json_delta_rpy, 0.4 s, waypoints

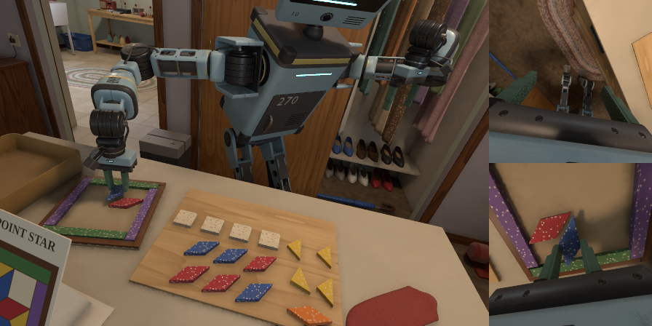R 129 -674 828, -1 0 -100, -52 -85 1, 33. L 406 149 1112, 0 0 -100, 0 -100 0, 110. Base. Camera 859 -741 1362, -69 49 -53, 52 85 11

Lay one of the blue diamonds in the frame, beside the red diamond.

{"right": {"position": {"x": 0.1, "y": -1.0, "z": -9.3}, "rotation": {"roll": 0.0, "pitch": -1.1, "yaw": 0.0}, "grip": 0.29}, "left": {"position": {"x": 0.1, "y": 0.0, "z": -0.3}}}
